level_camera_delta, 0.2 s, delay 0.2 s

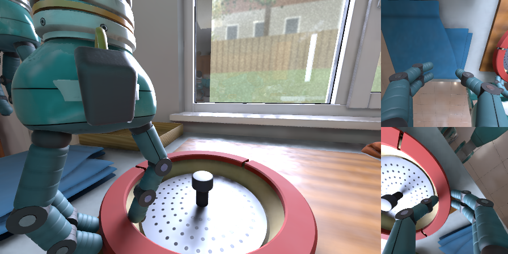R -72 113 119, 0 100 0, -80 0 -60, 23, tips 0 -20 146, 12 20 146, -12 20 147. L -277 14 247, 0 100 -1, 96 0 -30, 43, tips 0 30 145, 12 -30 147, -12 -29 147. Base. Camera 175, 0 20 98, 100 0 0

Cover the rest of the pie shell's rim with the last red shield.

R500458500500500500545t500475500i500525500m500525500 L500500500500500500499t500499500i500501500m500500500
